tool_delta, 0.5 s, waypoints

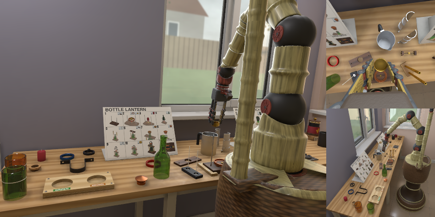R 306 250 1234, -5 98 19, 96 -1 29, 42. Base. Camera 486, 1 16 99, 100 -6 0

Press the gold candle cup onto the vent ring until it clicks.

R378494543501498492490 B500500500
